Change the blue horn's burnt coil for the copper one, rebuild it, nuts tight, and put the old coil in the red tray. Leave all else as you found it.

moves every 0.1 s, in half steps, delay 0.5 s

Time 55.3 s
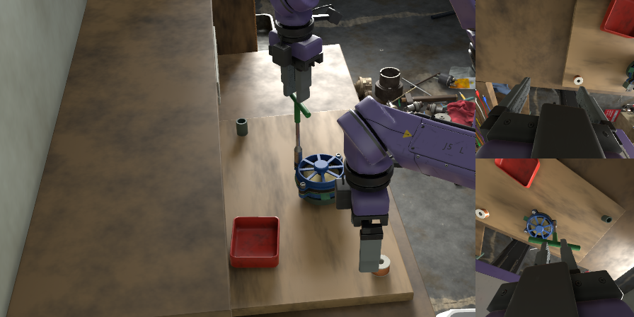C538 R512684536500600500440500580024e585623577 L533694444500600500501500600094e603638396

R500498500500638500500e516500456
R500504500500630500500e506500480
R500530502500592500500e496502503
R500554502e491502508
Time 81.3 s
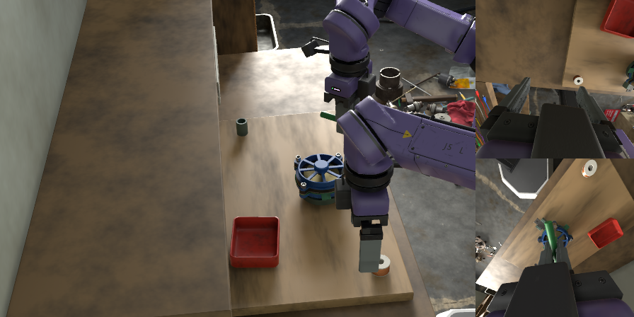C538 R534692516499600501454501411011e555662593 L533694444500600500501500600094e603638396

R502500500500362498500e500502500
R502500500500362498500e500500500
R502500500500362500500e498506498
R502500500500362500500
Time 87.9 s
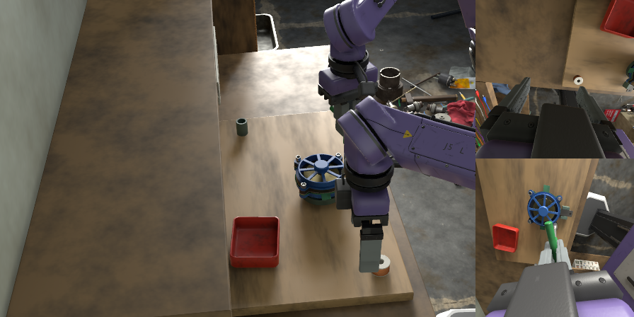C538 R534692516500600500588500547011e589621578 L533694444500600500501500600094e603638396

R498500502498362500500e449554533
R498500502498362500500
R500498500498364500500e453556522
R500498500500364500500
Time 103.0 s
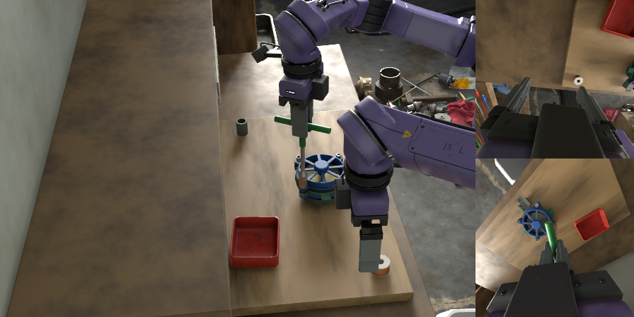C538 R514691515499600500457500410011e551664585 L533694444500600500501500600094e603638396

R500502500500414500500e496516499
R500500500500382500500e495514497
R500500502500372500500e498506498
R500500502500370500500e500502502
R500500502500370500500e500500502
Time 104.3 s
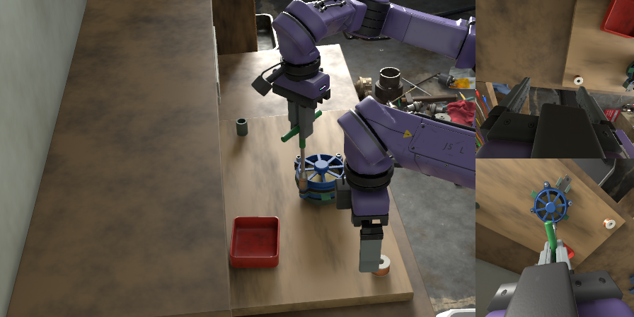C538 R513692515500600499581500441011e550667585 L533694444500600500501500600094e603638396

hold
hold
R500500502500500500500
hold
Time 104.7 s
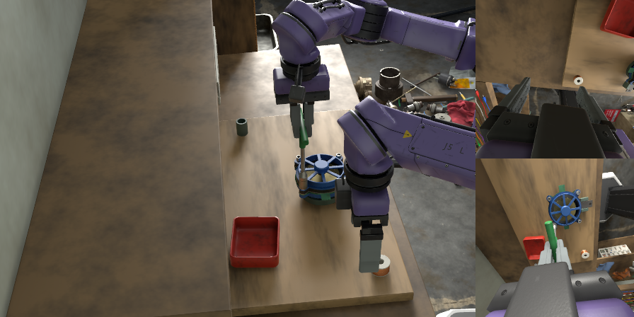C538 R513692515500600499599500515011e549670584 L533694444500600500501500600094e603638396

hold
R500500500502500500513
hold
hold
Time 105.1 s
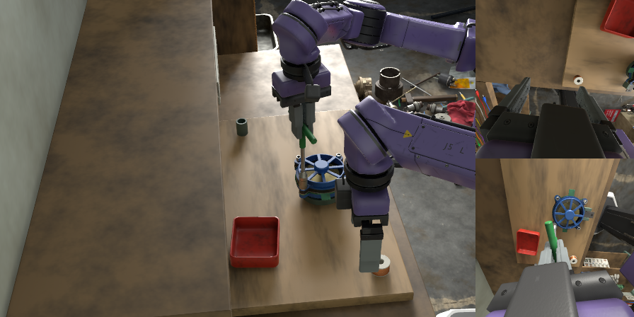C538 R514692515500600499594500534011e549672583 L533694444500600500501500600094e603638396

hold
R500496500
R500472500
R500450500500508500500
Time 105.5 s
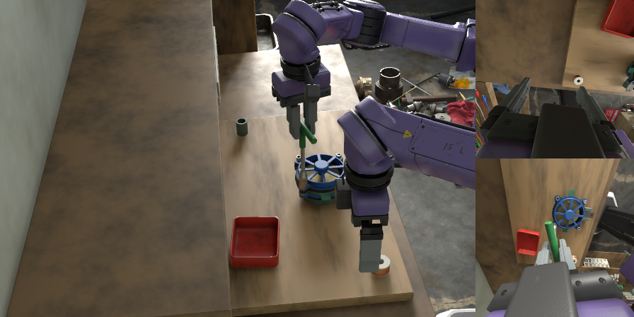C538 R514692515500600499594500534024e549672583 L533694444500600500501500600094e603638396

R502452500500546500500
R502472500500592500500e517452505
R500492502500624500500e518456511
R498498502500636500500e520454510
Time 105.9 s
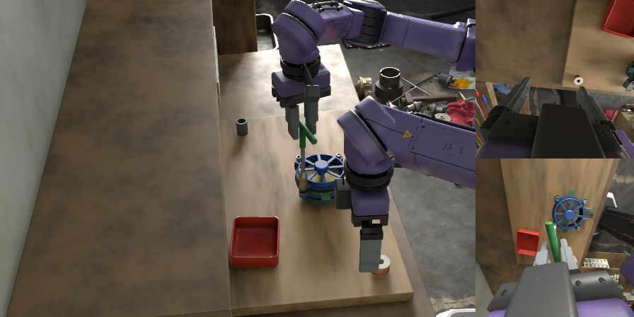C538 R513691515500600500594500534024e549671583 L533694444500600500501500600094e603638396

R498500502500638500500
R500500500500638502500
R502500500500638502500e527450503
R500498500500638500500
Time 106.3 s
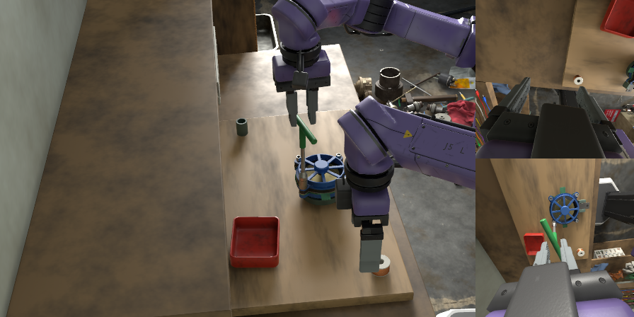C538 R514684515500600500600500502024e551663582 L534694444500600500501500600094e603638396

R500500500500638500500
R500498500500638500500e531450490
R500500500500638500500
R500498500500636500500
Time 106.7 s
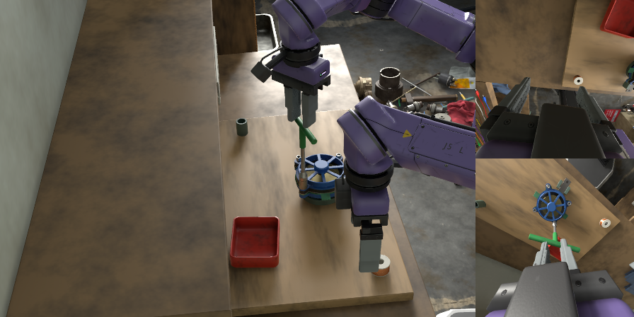C538 R514685515500600500568500427024e555655584 L533694444500600500501500600094e603638396

R500500500500638500500
R500498500500638500500e534458477
R500500500500638500500
R500500500500636500500
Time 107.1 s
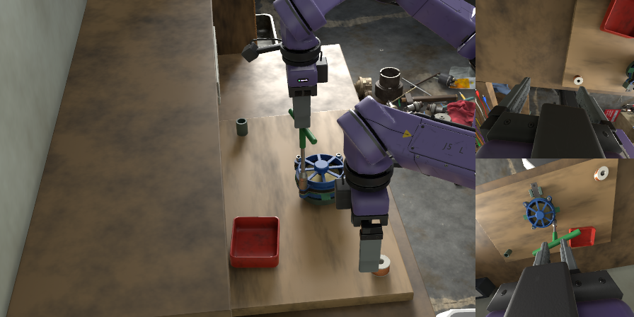C538 R514685515500600500491500400024e560646583 L533694444500600500501500600094e603638396

R500500500500638500500
R500498500500638500500e536466464
R500498500500638500500
R500500500500638500500
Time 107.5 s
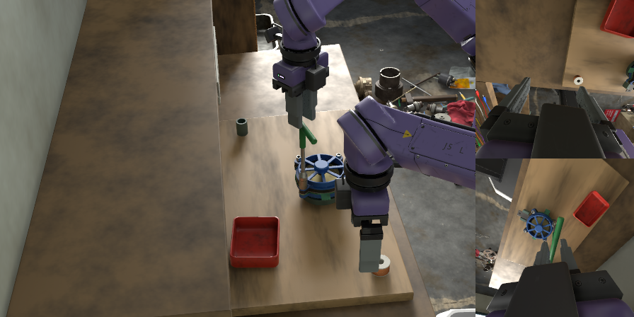C538 R514685515500600500420500440024e567637580 L533694444500600500501500600094e602638396

R500500502500638500500
R502500500500638500500
R500498500500636500500e532482457
R500500500500636498500
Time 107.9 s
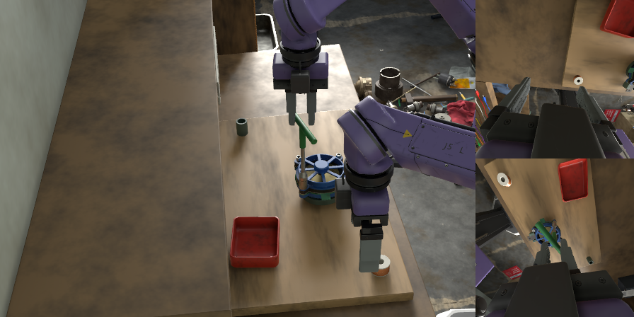C538 R514685515500600500402500519024e573631574 L533694444500600500501500600094e603638396

R500500500500638498500
R500500500500638500500e528492456
R500500500500638500500e520496469
R500500500500638500500e509498486
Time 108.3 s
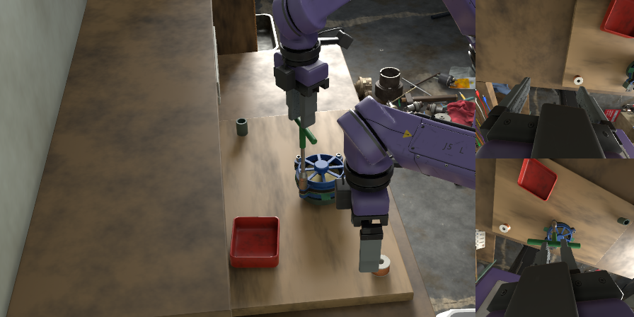C538 R514685515500600500449500586024e580626567 L533694444500600500501500600094e603638396

R500500502500638500500e502500498
R500504502500630500500e500500502
R500528502500592500500e493502507
R500552500e491502506
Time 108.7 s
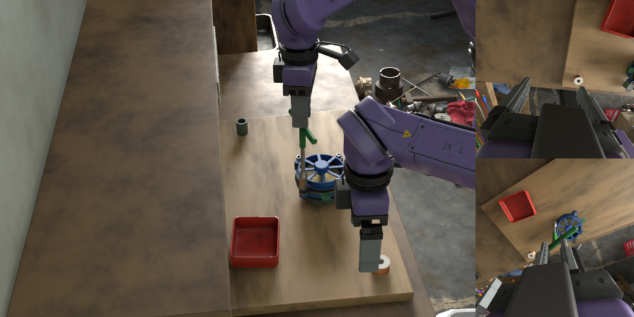C538 R513685515500600500529500596024e585624559 L533694444500600500501500600094e603638396

R500550500e491502504
hold
hold
hold
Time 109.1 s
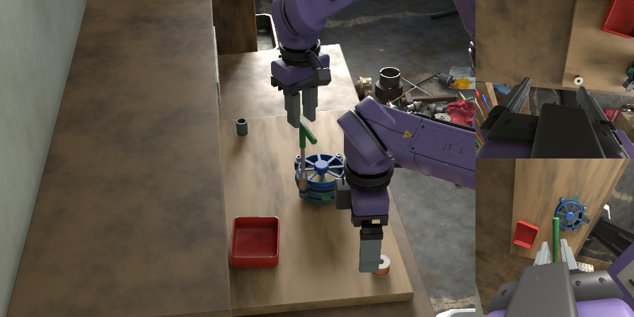C538 R514685515500600500589500545024e586624557 L533694444500600500501500600094e603638396

hold
R500500500500500500476
hold
hold
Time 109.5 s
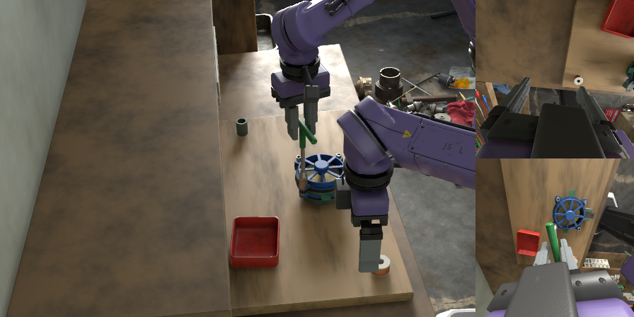C538 R513692516500600500594500534024e585624558 L533694444500600500501500600094e603638396

hold
R500500500500492500500
R500500500500454500500
R502500500500410500500
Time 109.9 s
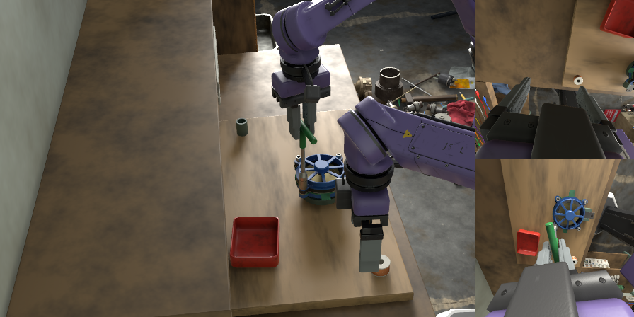C538 R513692515500600500594500534011e585624558 L533694444500600500501500600094e603638396

R500500500500376500500
R500500500500364498500e462518556
R500500502500362498500
R500500502500362498500
R500500502500362498500
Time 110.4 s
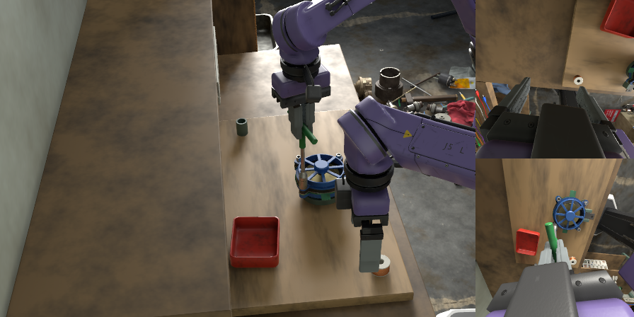C538 R513692515500600500593500537011e585624558 L533694444500600500501500600094e603638396

R500500502500362498500e460532545
R502500502500362500500
R500500502500362500500e459538541
R500500502500362500500
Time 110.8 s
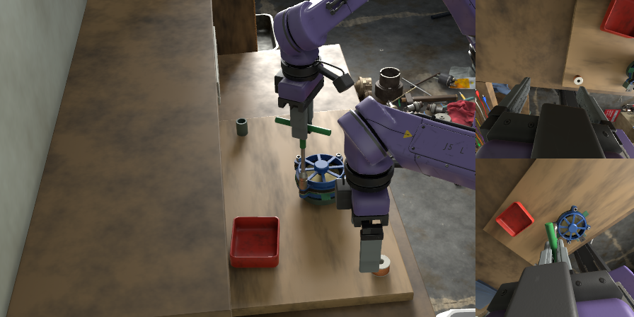C538 R514692515500600500536500593011e579626567 L533694444500600500501500600094e603638396

R500500502502362500500e459544531
R500500502502362500500
R500500502502362500500
R500500502502362500500e465546521
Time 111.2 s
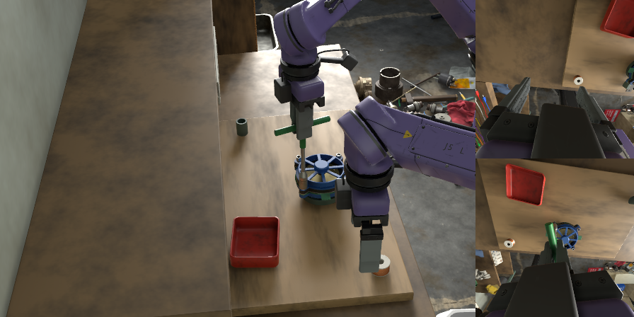C538 R513692515500600500464500593011e573631575 L533694444500600500501500600094e603638396

R500500502502362500500
R500500502502364500500
R500500502500364500500e470550512
R500500502500362502500
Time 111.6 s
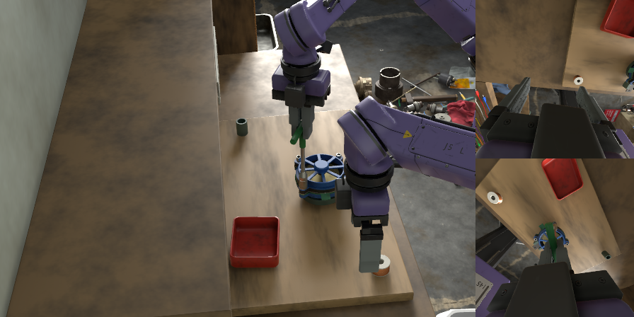C538 R514692515500600500403500526011e566638581 L533694444500600500501500600094e603638396

R500500502500362502500
R500500502500362502500e472552504
R500500500500362502500
R498500500500362502500e473558497
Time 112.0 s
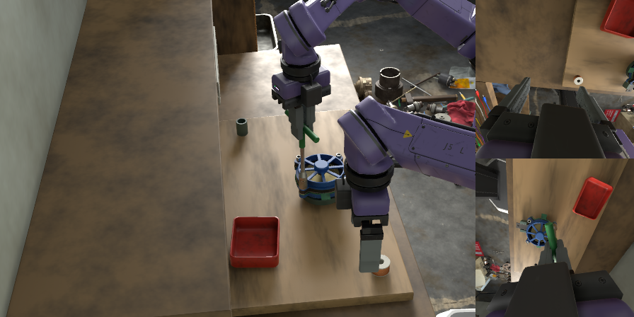C538 R514692515500600500416500446011e560646584 L533694444500600500501500600094e603638396

R498500500500362500500
R500500500498362500500
R500500500498362500500e487536494
R500500500498362500500e493522497
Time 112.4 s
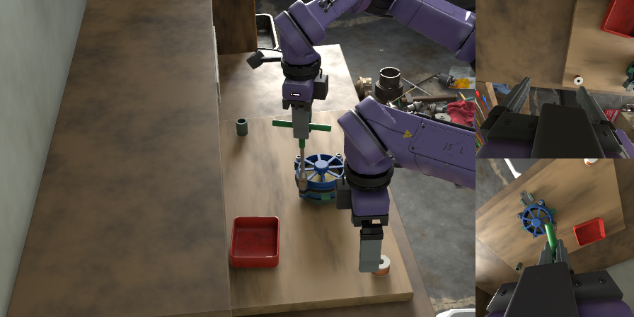C538 R514692515500600500484500401011e555655586 L533694444500600500501500600094e603638396

R500500500498362500500e495514497
R502500500498362500500
R502500500498370500500
R502500498500408500500
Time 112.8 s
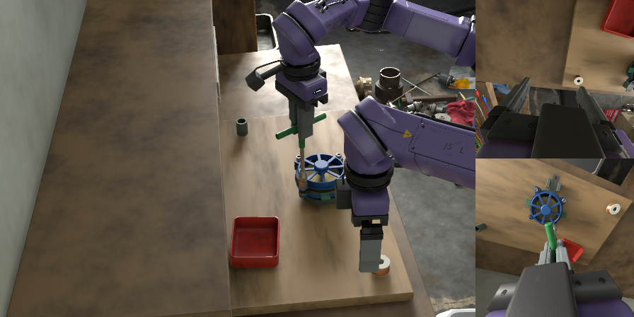C538 R513692515500600500563500422011e551664585 L533694444500600500501500600094e602638396

hold
hold
hold
hold
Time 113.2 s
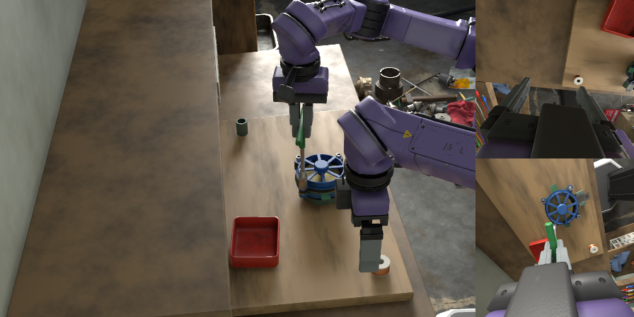C538 R513692516500600500600500494011e550668584 L533694444500600500501500600094e603638396

R500500500498500498513
hold
hold
hold
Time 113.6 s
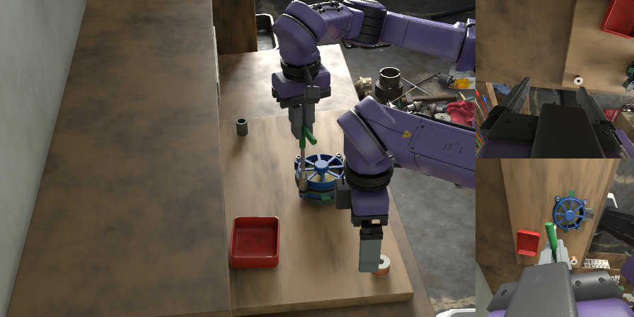C538 R513692515500600500594500534011e549671583 L533694444500600500501500600094e603638396

R500496500
R502470500
R504446497500508500500
R504448497500546500500
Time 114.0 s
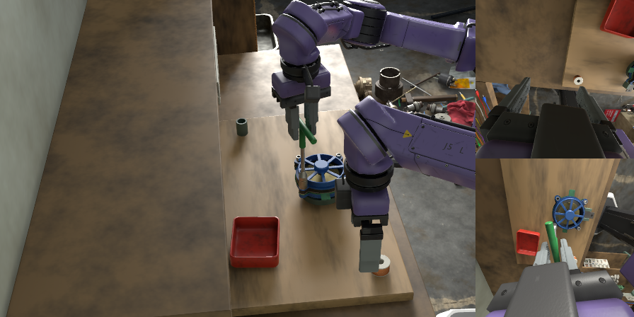C538 R513692515500600500594500534024e549672583 L533694444500600500501500600094e603638396

R504472497500592500500e516448501
R500492500500624500500e518454509
R498500502500636500500e520452508
R498500502500638500500
R500500500500638500500
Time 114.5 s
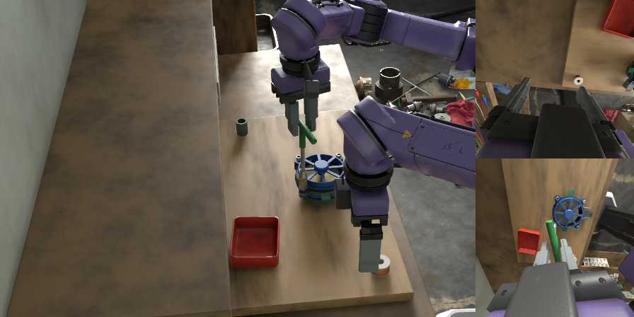C538 R514688515500600499594500533024e550668583 L533694444500600500501500600094e603638396

R502498500500638500500e529448500
R500498500500638500500
R500500500500638500500
R500500500500638500500e531452490
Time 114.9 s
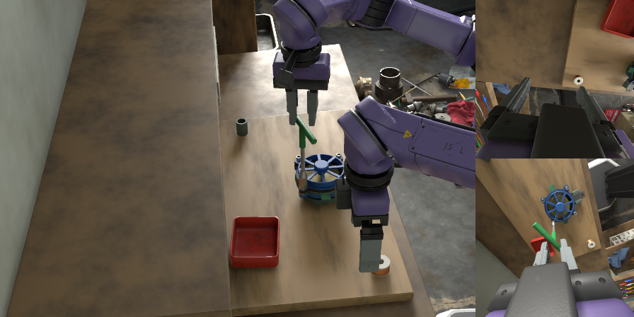C538 R514684515500600500596500471024e553659583 L533694444500600500501500600094e603638396

R500498500502636500500
R500498500500636500500
R500498500500638500500e533456481
R500500500500638500500
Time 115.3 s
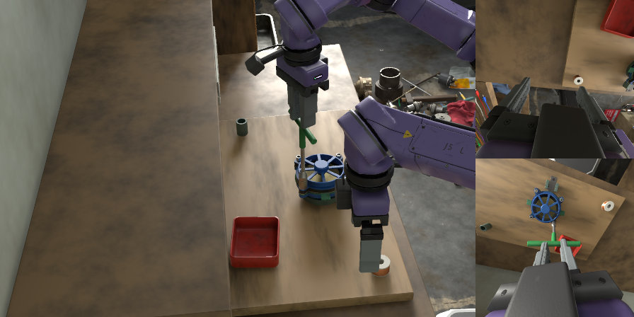C538 R514685515500600500542500409024e558650584 L533694444500600500501500600094e603638396

R500500502500638500500
R500500502500638500500
R500498500500638500500e537464468
R502498500500638500500
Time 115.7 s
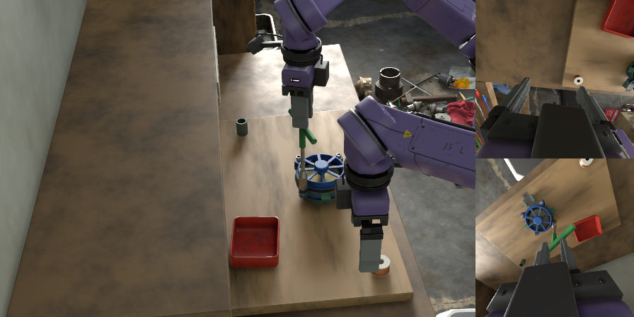C538 R514684515500600500461500408024e564641581 L533694444500600500501500600094e603638396

R500500500500638500500
R500500500500638500500
R500500500500638500500
R500498500500636500500e532480457
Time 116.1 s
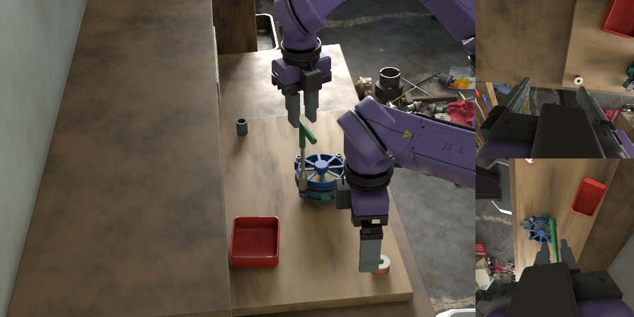C538 R514685515500600500406500467024e570634577 L533694444500600500501500600094e603638396

R500500500500636500500
R500500500500638500500
R500500500500638500500
R500498500500638500500e526492458
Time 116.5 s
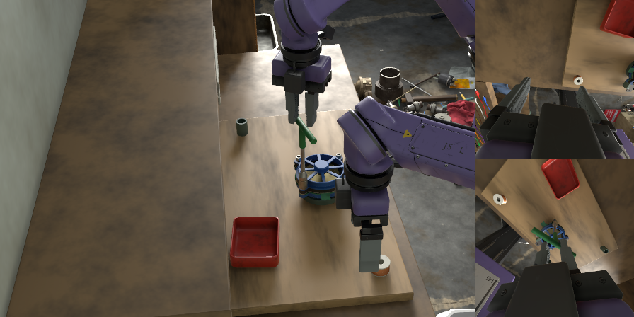C538 R514685515500600500413500549024e577628570 L533694444500600500501500600094e603638396

R500498500500638500500e516496476
R500500500500638500500e505500495
R500500500498638500500e502500500
R500506500498630500500e499500504
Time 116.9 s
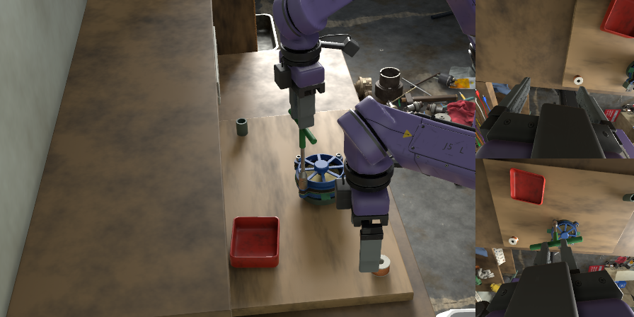C538 R514685515500600500477500597024e583624562 L533694444500600500501500600094e603638396

R500528500500592500500
R502552502
R500550502
hold
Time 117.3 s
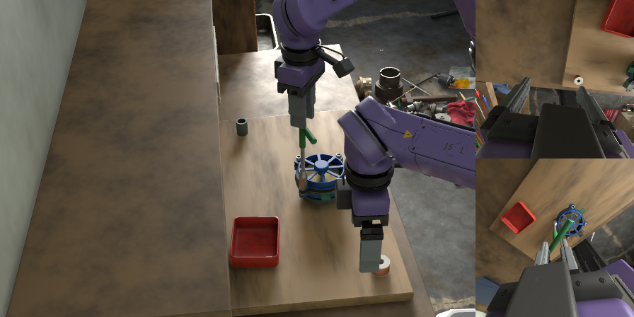C538 R514684515500600500557500582024e586624557 L533694444500600500501500600094e602638396

hold
hold
hold
hold
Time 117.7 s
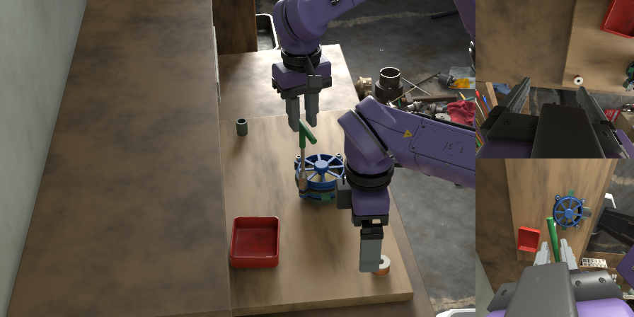C538 R514688515500600500594500535024e586624556 L533694444500600500501500600094e603638396

hold
hold
R498500500
hold
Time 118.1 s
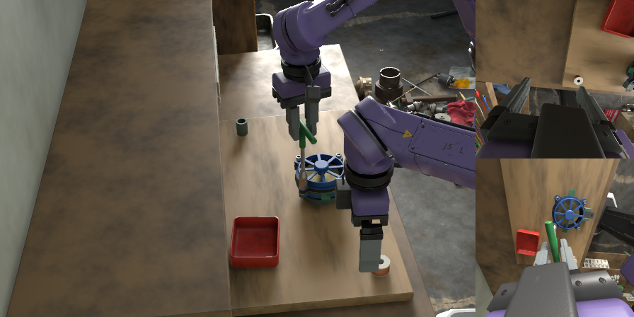C538 R514692515500600500594500534024e586624556 L533694444500600500501500600094e603638396

hold
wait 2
R502500500500502500476
hold
hold
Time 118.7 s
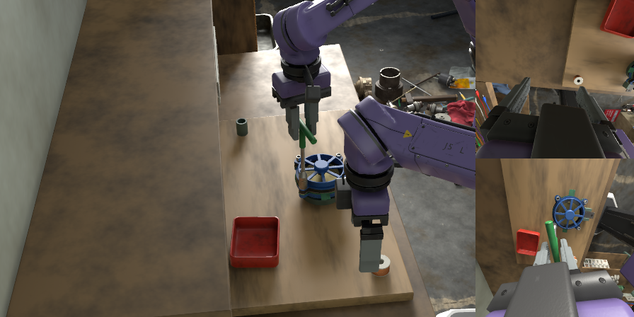C538 R514692515500600500594500535024e586624556 L533694444500600500501500600094e603638396

R500500500
R500500500500492500500
R500500500500452500500e485504525
R500500500500408500500
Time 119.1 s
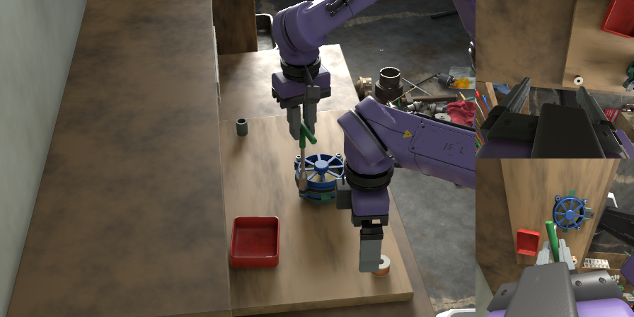C538 R514692515500600500594500534011e586624556 L533694444500600500501500600094e603638396

R500500500498374498500
R498500502498364498500
R500500500498362498500
R500500500500362500500e462522553
R500500500500362500500
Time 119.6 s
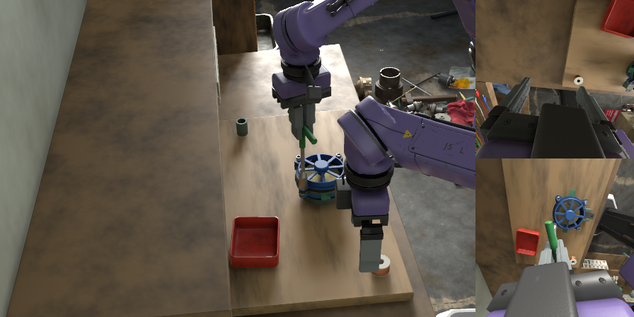C538 R514692515500600500591500540011e585624557 L533694444500600500501500600094e603638396

R500500500498364498500
R498500500498364498500e460534545
R500500500498362500500
R500500500498362500500
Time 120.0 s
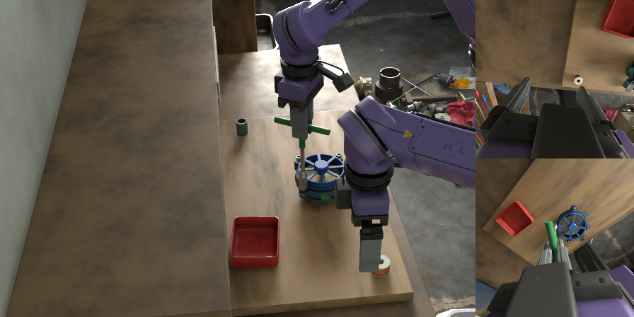C538 R514692515500600500536500593011e579626566 L533694444500600500501500600094e603638396

R500500500498362500500e462540536
R500500498500362500500
R500500498500362500500e461548530
R500500498498362498500
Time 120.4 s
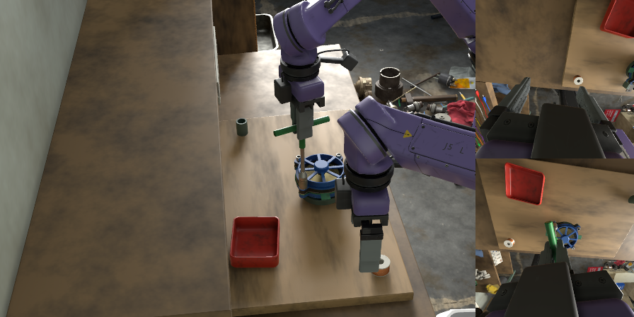C538 R514692515501600501455500589011e573631574 L533694444500600500501500600094e603638396

R500500500498362498500
R500500500498362498500e469550520
R502500500498362500500
R502500500498362500500e468554514
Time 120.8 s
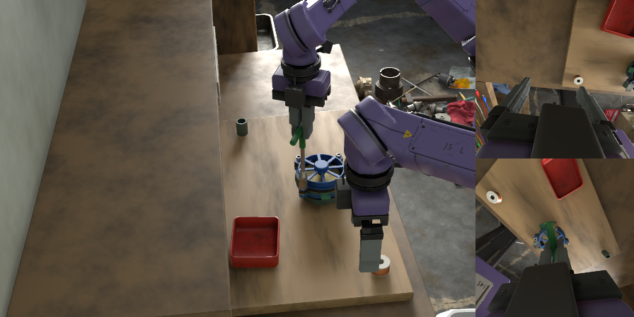C538 R514692515500600501404500526011e566638580 L533694444500600500501500600094e603638396

R502500500498362500500
R500500500498362498500e471556506
R500500498500364498500
R500500498500362498500e475556497
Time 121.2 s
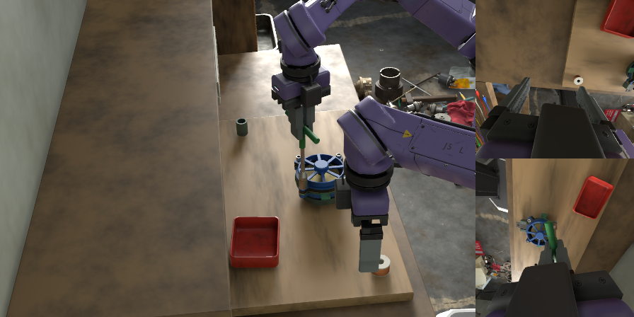C538 R513692515500600501416500446011e560646584 L533694444500600500501500600094e603638396

R502500498500362500500
R502500500498362500500
R502500500498364498500
R500500500498362498500e491528498
